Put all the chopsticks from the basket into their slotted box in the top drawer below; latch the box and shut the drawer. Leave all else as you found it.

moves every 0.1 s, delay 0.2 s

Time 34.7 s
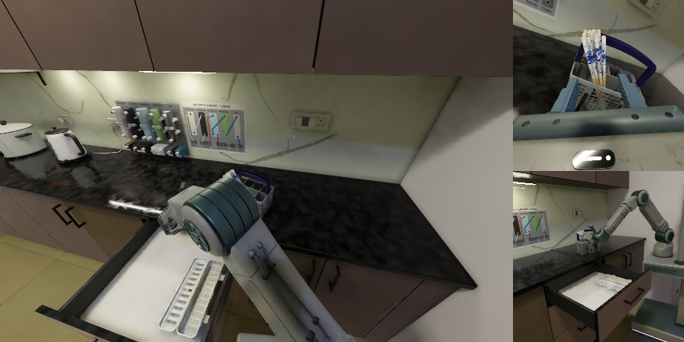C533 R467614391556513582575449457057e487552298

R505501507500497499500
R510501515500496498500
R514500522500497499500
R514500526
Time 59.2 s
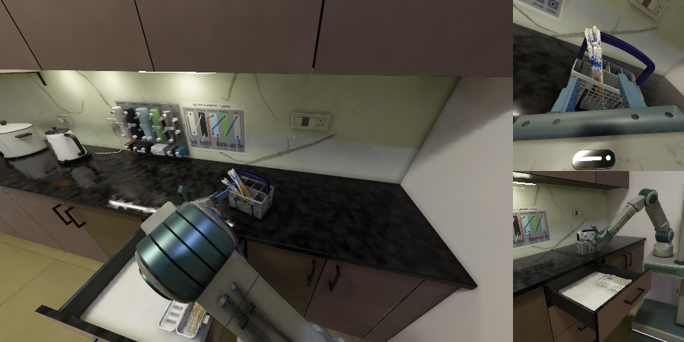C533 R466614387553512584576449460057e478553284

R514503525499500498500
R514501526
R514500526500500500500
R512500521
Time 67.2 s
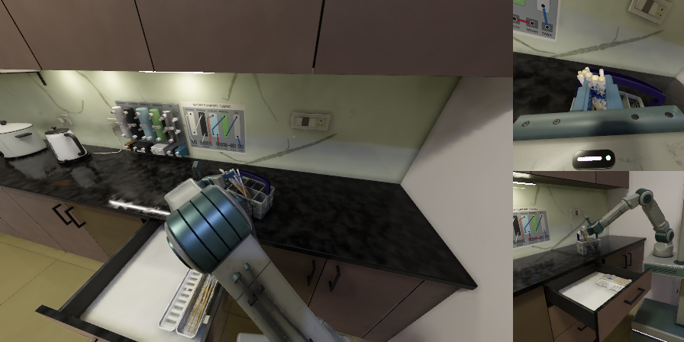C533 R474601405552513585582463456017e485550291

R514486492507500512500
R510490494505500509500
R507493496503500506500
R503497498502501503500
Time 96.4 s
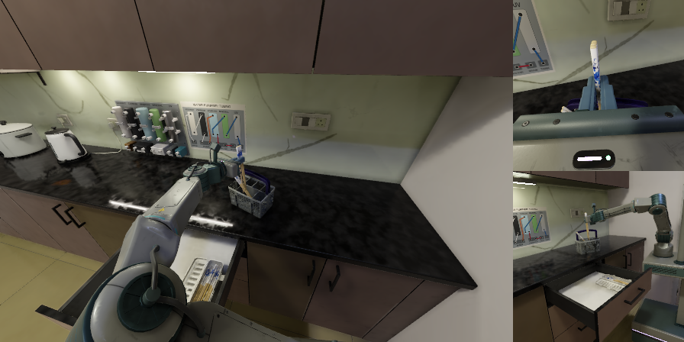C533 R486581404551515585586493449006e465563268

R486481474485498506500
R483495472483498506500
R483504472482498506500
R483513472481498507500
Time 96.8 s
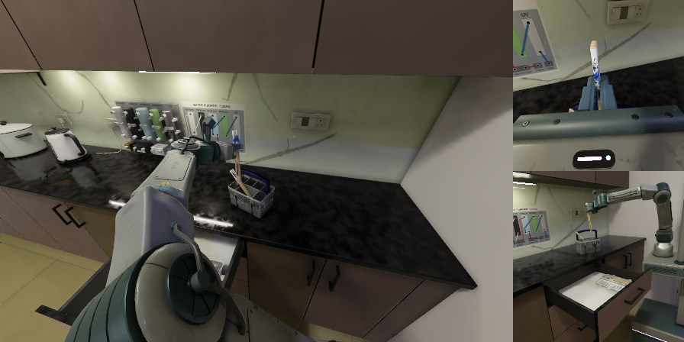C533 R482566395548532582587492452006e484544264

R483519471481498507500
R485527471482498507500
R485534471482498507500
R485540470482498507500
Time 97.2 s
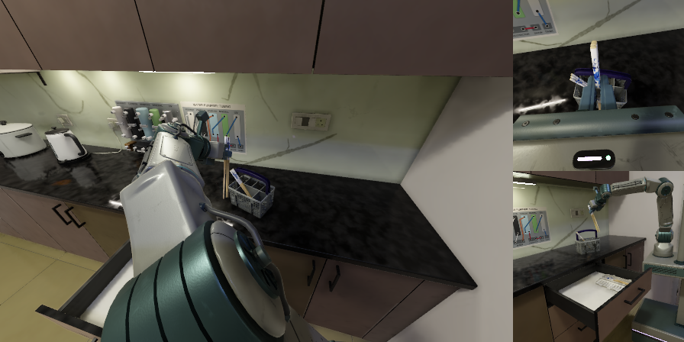C533 R475572383541556571590488457006e493538264

R486543470481498507500
R485544470481498507500
R485545469481499507500
R485545469482499507500
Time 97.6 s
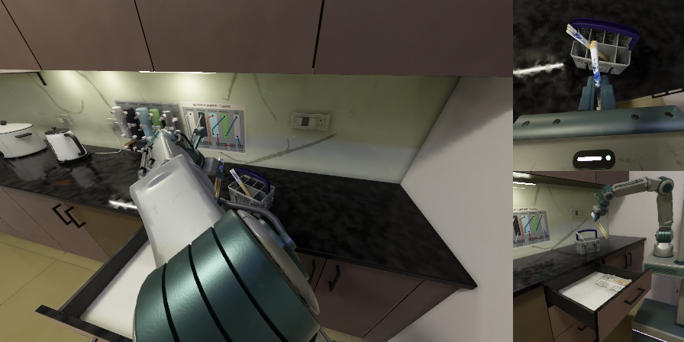C533 R469589370533577555592487464006e497536265

R486545469482498507500
R487547471482498507500
R488550472483498507500
R489552475485498506500
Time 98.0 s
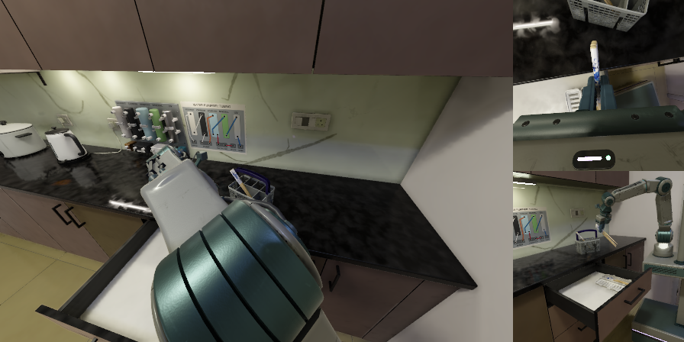C533 R463606359524590536594487469006e497536267

R490553478487499505500
R492553481489499504500e483511510
R494554484491499504500e481513510
R496554486492499503500
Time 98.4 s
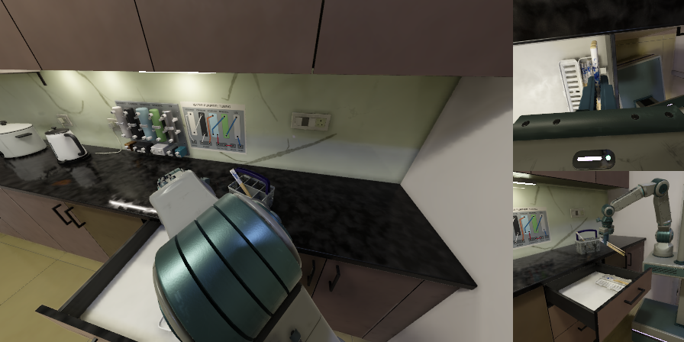C533 R457631347515598514596489474006e492540272

R498555489494500503500
R498555490495500502500
R498555491495499502500
R498555491495499502500
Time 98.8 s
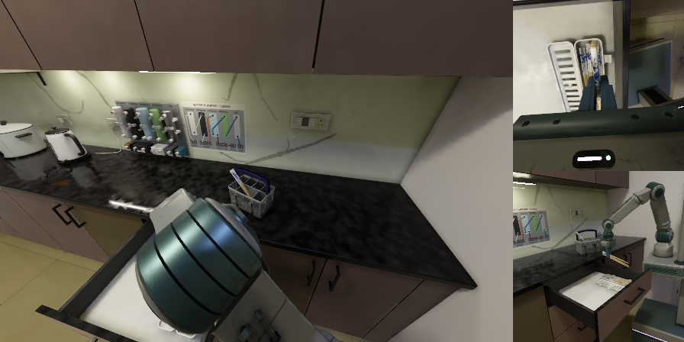C533 R456654342511599504597490476006e484547278

R499552492496500502500
R500545494497500502500
R500537498e486520513
R500527500
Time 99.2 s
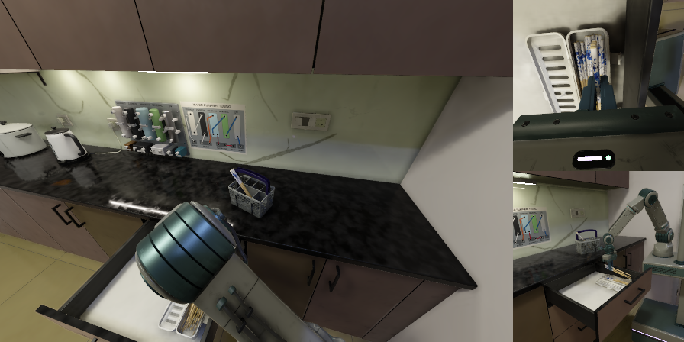C533 R455674339509600498597490478006e478554285

R499519499
R500510500
hold
hold
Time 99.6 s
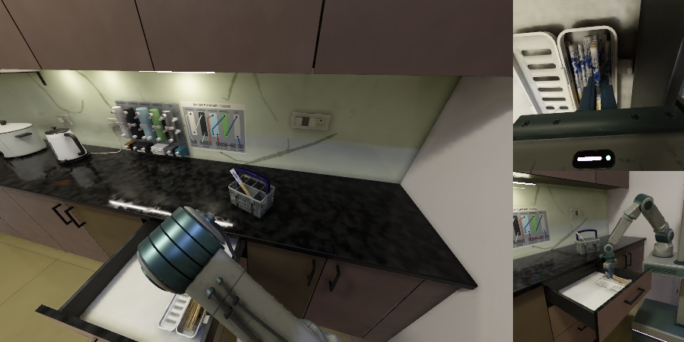C533 R454687338508600496597491478006e473561290

hold
R500500500500500500512
hold
hold
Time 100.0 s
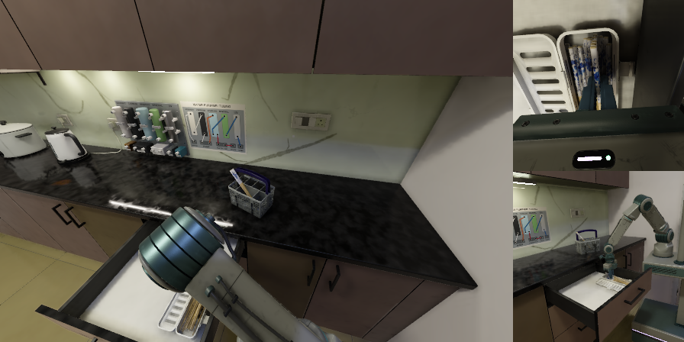C533 R455687338508600496597491478006e473561290

hold
R501497499
R501492499
R500483500
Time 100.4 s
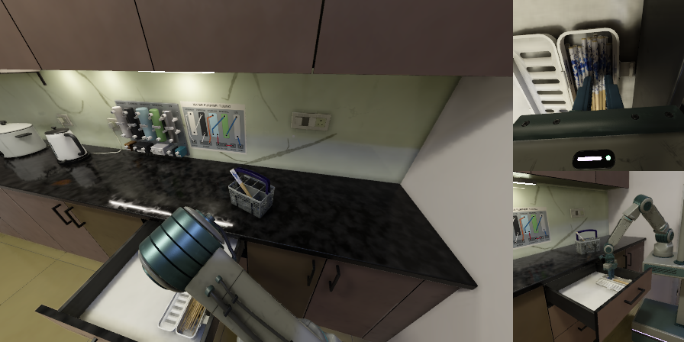C533 R454687338508600496597491478018e473561290

R499473501500500500503
R500462503502500499505
R500453505504499497500
R501454511507499494500
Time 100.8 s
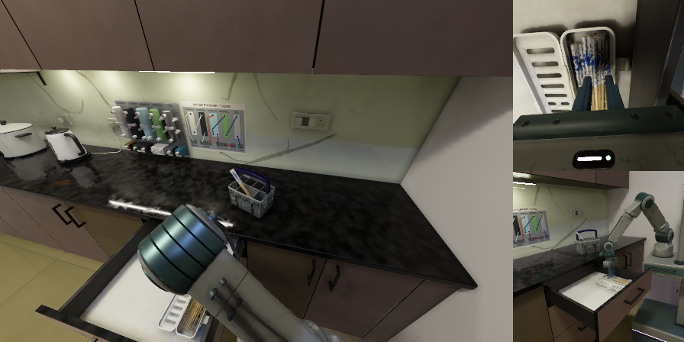C533 R455679338508600496597491478023e477555286

R502462518511498491500
R503470521514498489504
R503473522515497489500
R504474523515497489500
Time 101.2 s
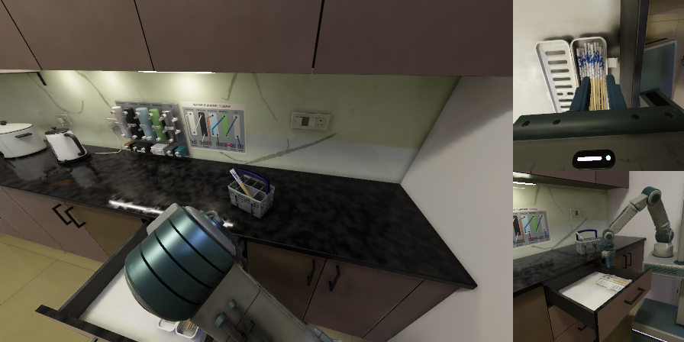C533 R455663343516599506597486478023e479551278

R504474523515497489500
R503474522516498488504e484512478
R503473522515498488500e483514479
R502473522515497489500
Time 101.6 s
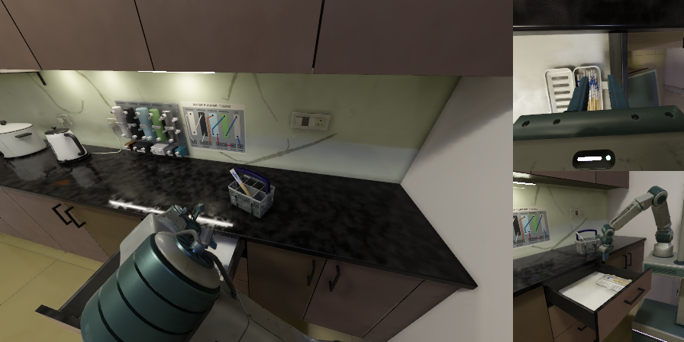C533 R457650353532590531594475478031e473554267

R503473523515497489500
R503473522515497489504
R502473522515498489500
R502472522516498489500
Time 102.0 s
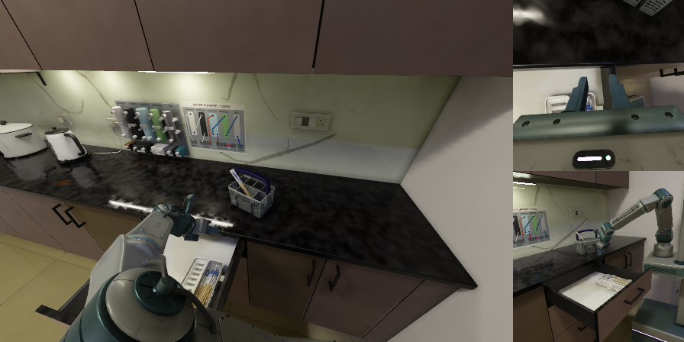C533 R458638362544575550590465474035e467560261

R502471521516498488500
R502471521515497488504
R503472521515497489500
R506474524515497489500
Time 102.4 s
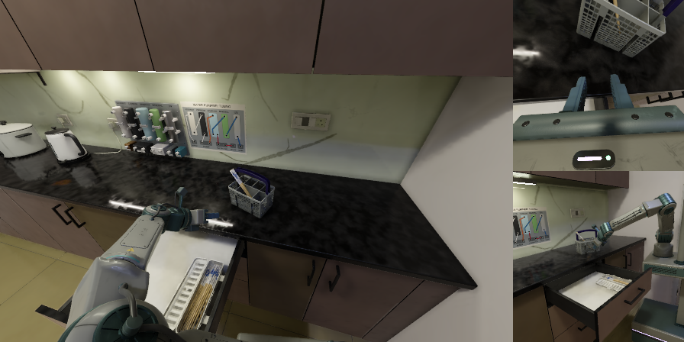C533 R458628370552557564585458469035e462566257

R510478528515497489500
R516484532514498489500
R521490533513498490500
R520494529511498492500
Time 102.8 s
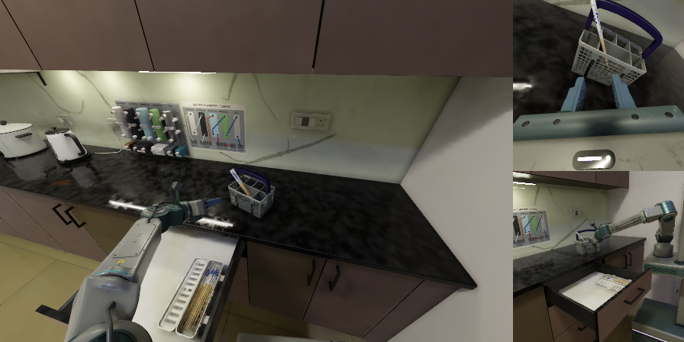C533 R461617381556533576579452462039e456576256

R515497522508498495500
R509498513505499497500
R504499505
hold
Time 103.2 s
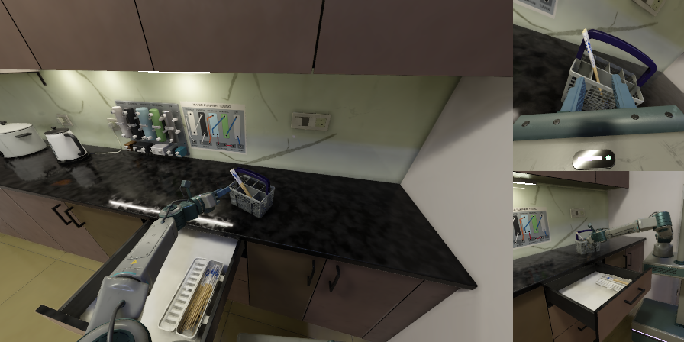C533 R469614393557513581574449456039e450590261

hold
R503503507499501499495
R506506515498503498485
R508509523497504497500
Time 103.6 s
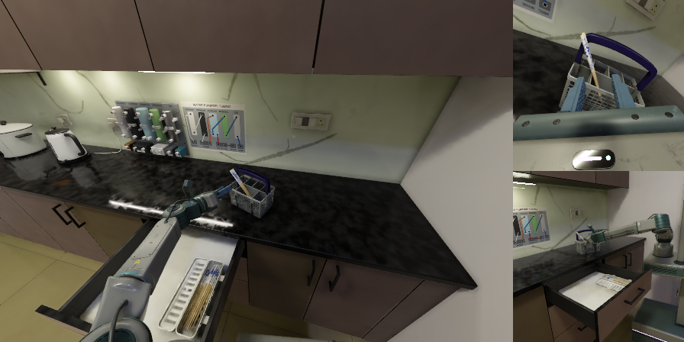C533 R469614394557511582574449456039e450590261

R509509525498504497500
R512507526498503497500
R515505526
R517502526499501500500
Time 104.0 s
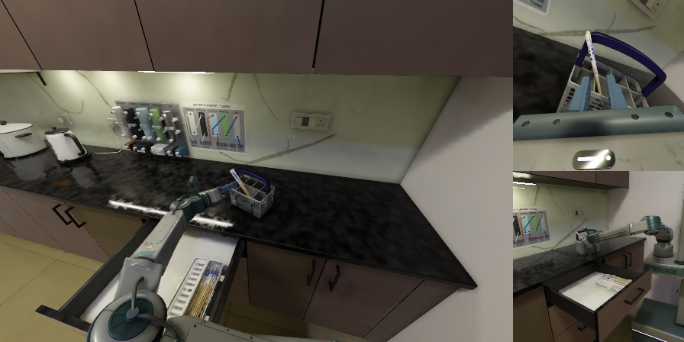C533 R472617403562511578569445453024e450592271

R516500524500500500497
R514500520500500500500
R510500515500500500479
R506499508
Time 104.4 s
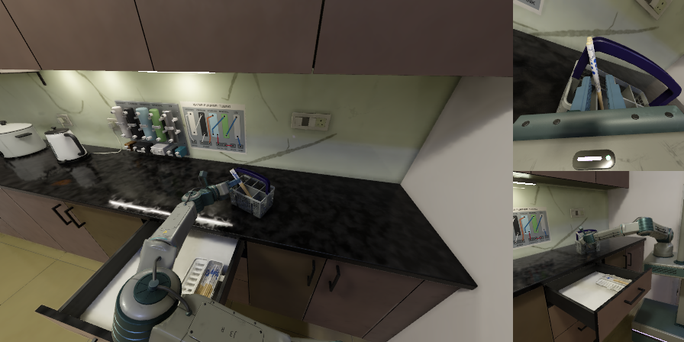C533 R479618414563512577568443453021e452594282

R502500503501500501500
hold
R499500501501499502500
hold
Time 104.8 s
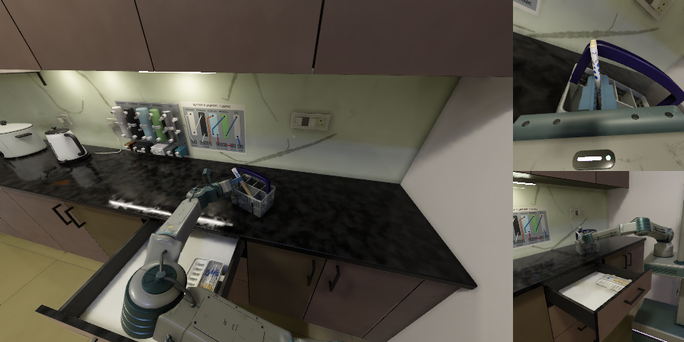C533 R481617417563511577567443453006e453595286

hold
R499500500501500501500
hold
hold
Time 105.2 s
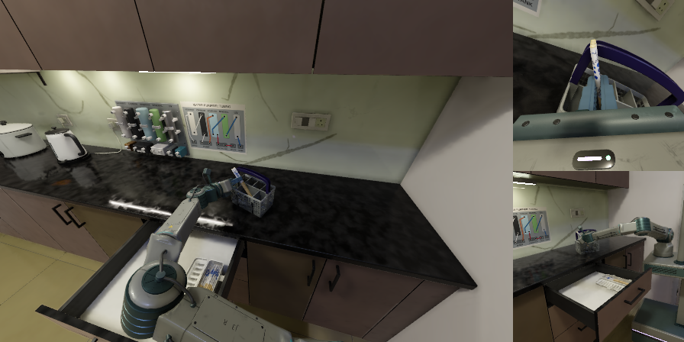C533 R481617417563512577568444453006e453594286

hold
R495498497501500502500
R491494494
R488485496502500503500
R491477500502500504500
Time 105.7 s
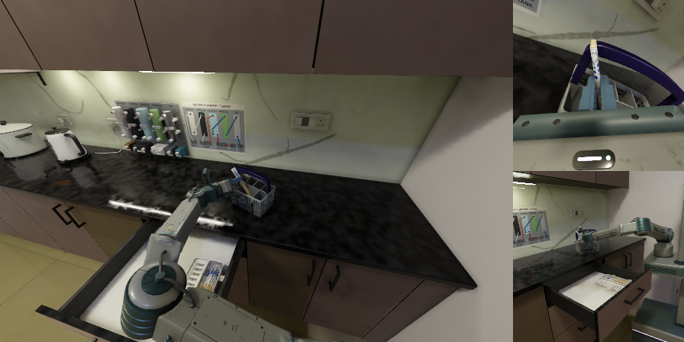C533 R480617417563511577568445452006e452595285

R495472501504500506500
R499470499506500509500
R506475495508500511500
R513481491510500513500
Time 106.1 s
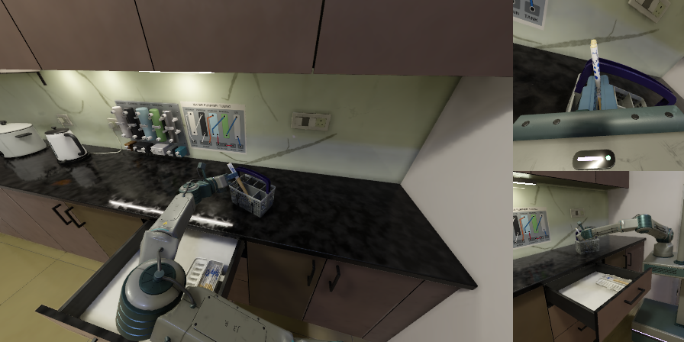C533 R476609416562513577572451451006e454589284

R515484488510500514500
R515484488510500514500
R514486490509500513500
R512489491508501511500
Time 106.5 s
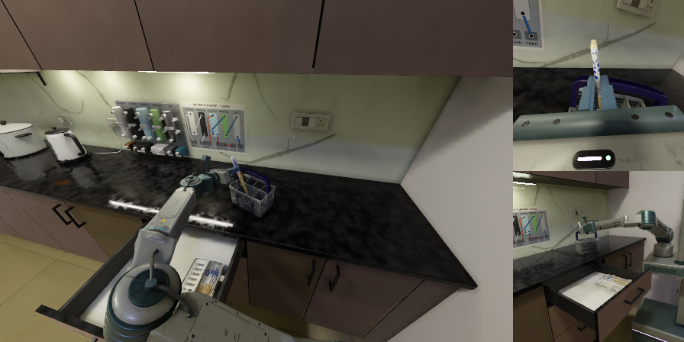C533 R481599412559514580580475445006e455583277

R509491493506501508500
R506493496504500505500
R503497498502500503500
hold
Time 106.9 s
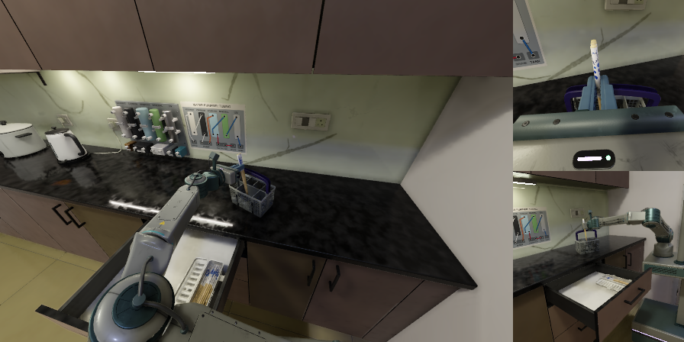C533 R486594408557514581582492443006e455582273

R501500500
hold
R501498500
R501491499
R501481498
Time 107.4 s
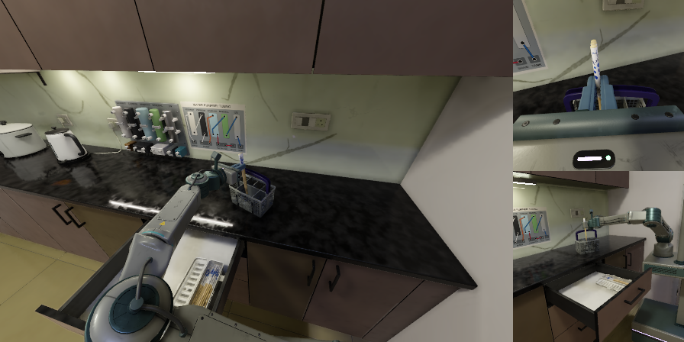C533 R486594408557514581582494443006e455582273

R501468497
R500458497
R499451494499499501500
R498451491497499502500
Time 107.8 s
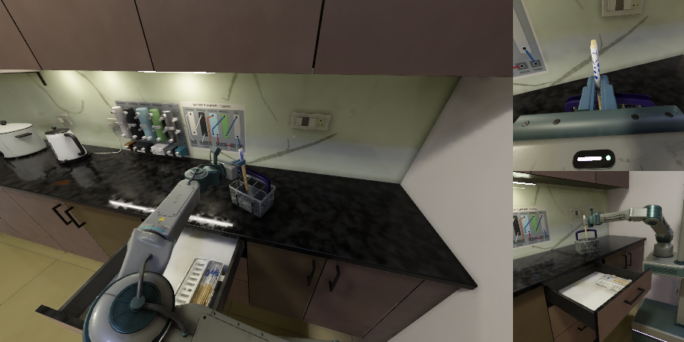C533 R487584407557514581582494443006e458574272

R493463484491498504500
R487478478486498505500
R483492475484498506500
R482501475483498507500
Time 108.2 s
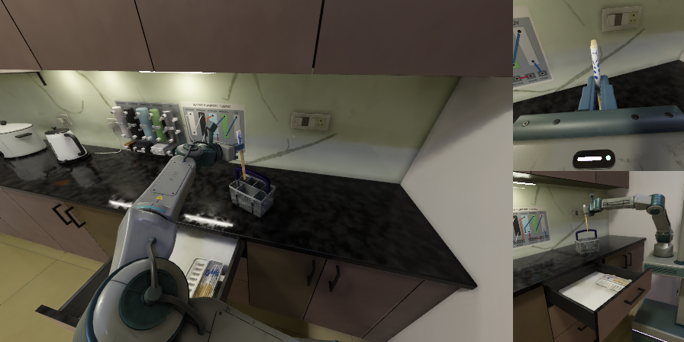C533 R485568403555521581583493445006e466562269

R482509475483498508500
R483513473483497508500
R484520471483497507500
R485526471482498507500
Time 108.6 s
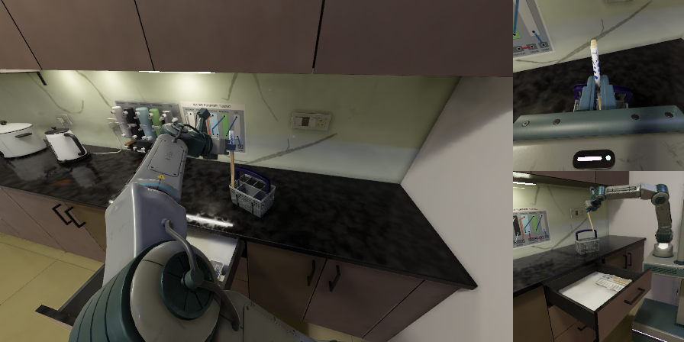C533 R477568391549548573586489450006e480548266

R486533470482498507500
R487538469482498507500
R487540468483498507500
R487540468483498508500
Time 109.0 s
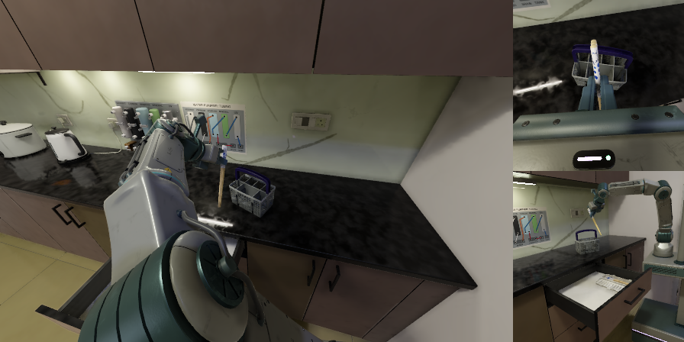C533 R471580379540569560589486457006e486543264

R487540469483498508500
R488540468482498507500
R487542468482498507500
R487544468483498508500
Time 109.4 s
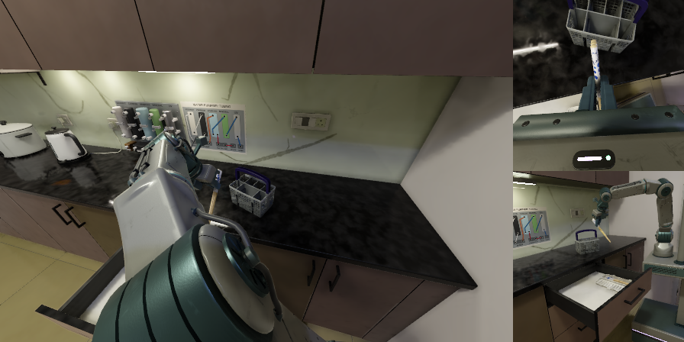C533 R465597366530586542592486463006e490540265

R489545470484498507500e500500504
R490547472485498506500e496503506
R490550476487498506500e493505508
R492550479488498505500e491507509
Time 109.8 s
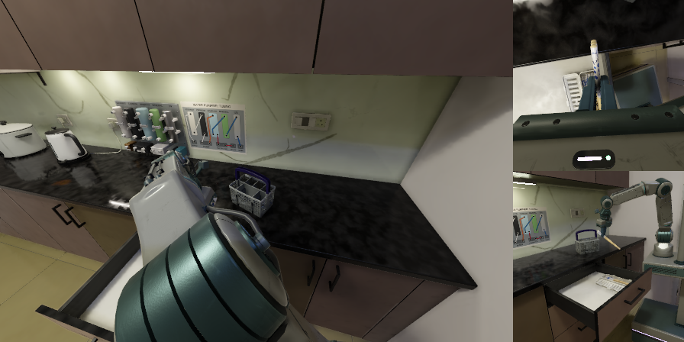C533 R461613354521595523594487469006e491540266

R494550482490499504500
R495552484492499504500
R497553487493499504500
R499552490494499503500
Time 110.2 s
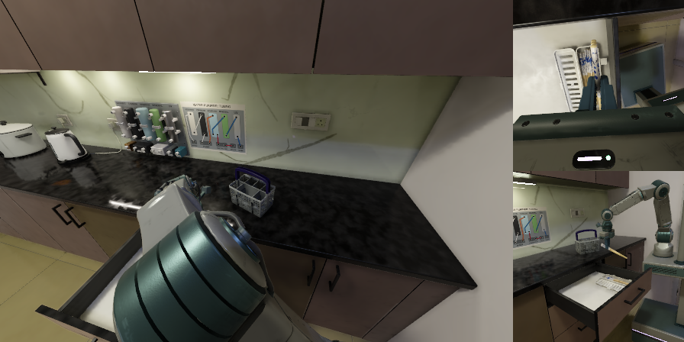C533 R457635345514599507596488474006e487543270

R498552492495500502500
R498553492496500502500e479521515
R499552491496499502500e480522515
R499549493496499502500
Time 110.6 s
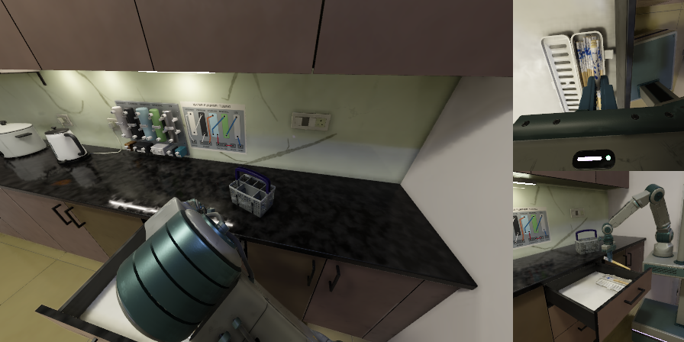C533 R455657340510599498597490476006e480549276

R500542495
R500534498499500501500
R500525499
R500518500
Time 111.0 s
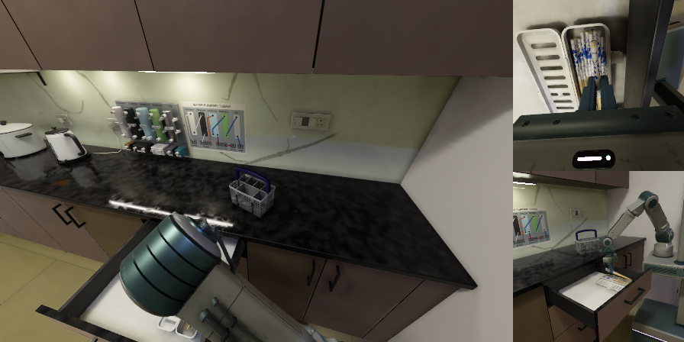C533 R455680337508599493597491478006e472560284

R500510499
R500503500
hold
hold
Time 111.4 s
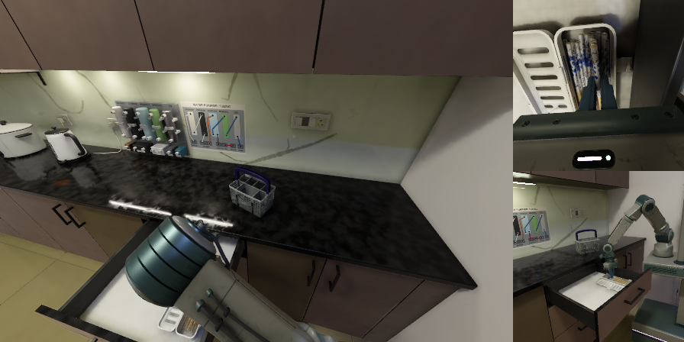C533 R455686337507599492597491478006e470563286

hold
R500500500501500500512
hold
hold
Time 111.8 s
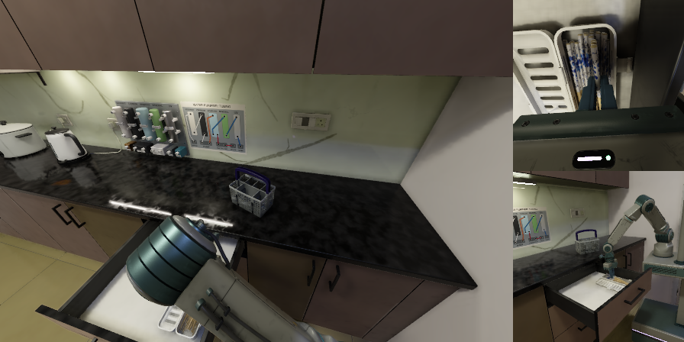C533 R455686337507599492597491478006e470563287

hold
R501497500
R500492500
R497485500500500499504
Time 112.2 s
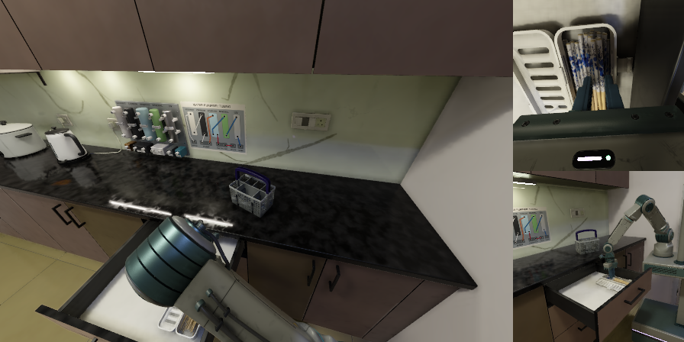C533 R455686337507599493597491478018e470562286

R491478498500500498500
R479481495499500495500
R465492492499500490500e476522481
R454503489500500487503
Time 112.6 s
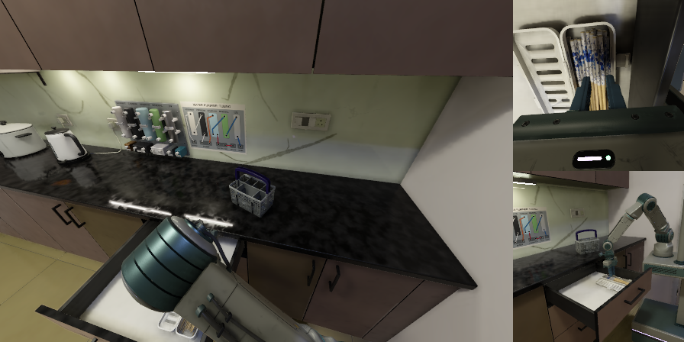C533 R452679336509599493597489478022e470561282

R450506488500499487500
R455509490500499488500
R462515494499500490500
R471518497499500492496
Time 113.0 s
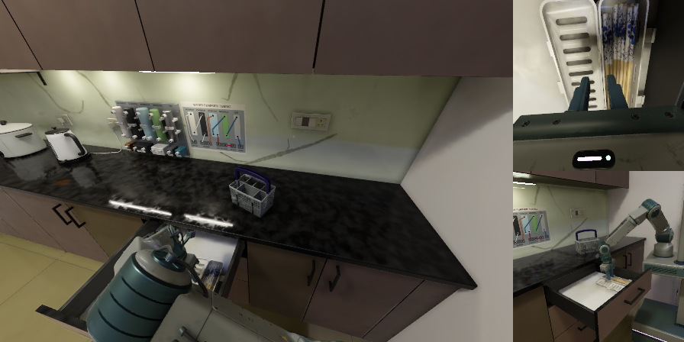C533 R436679333525597492594474478025e460573277

R483517501
R492512501500500498500
hold
R500501500
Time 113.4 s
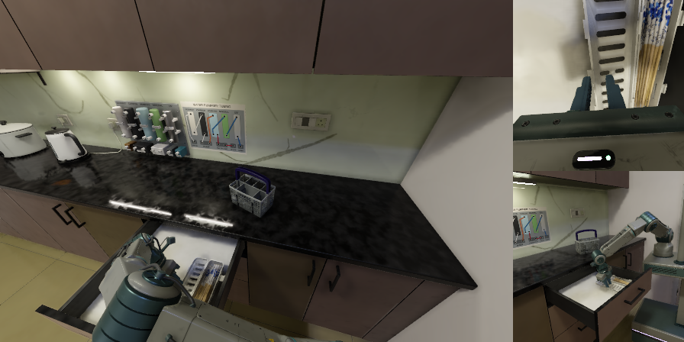C533 R423687331536593492590463478021e452590279

hold
R500500500
hold
hold
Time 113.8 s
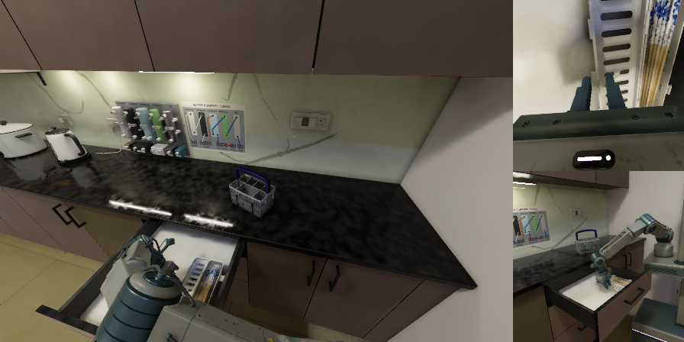C533 R422687331537593492590462478021e452590279

hold
R500501500
R500503501499501501500
R500505501
R501506502
R501506501
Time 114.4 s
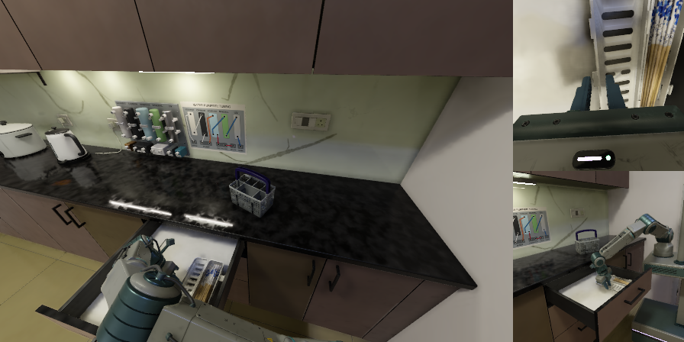C533 R422688331536593491590463478021e452591280

R501506501
R500506500
R500505500
R500500500
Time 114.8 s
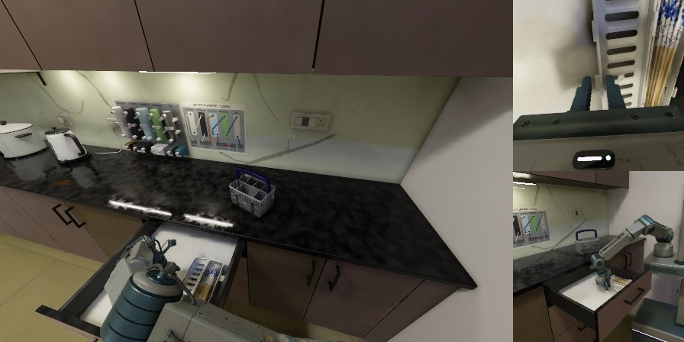C533 R422691332536593491590463478021e452593281

hold
hold
hold
hold
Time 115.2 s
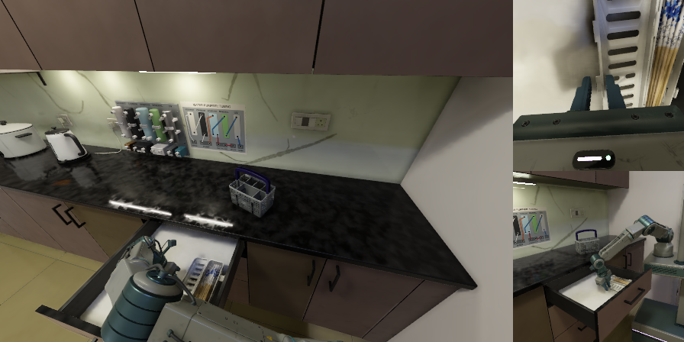C533 R422691332536593491590463478021e452592281

hold
R500500500500500500497
R500501499
R500501499500500500497
hold
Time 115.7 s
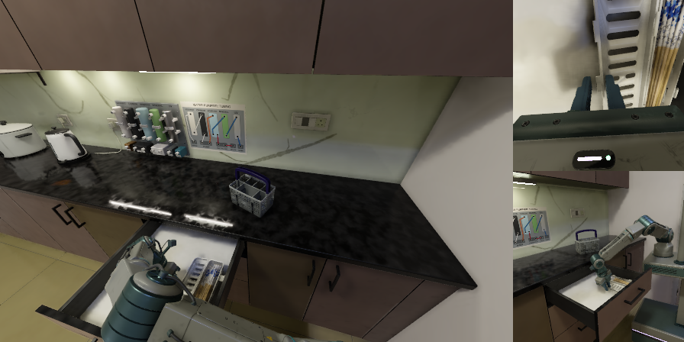C533 R422691332536593491590463478018e452592281

R501500500500500500497
hold
R500500500500500500497
hold
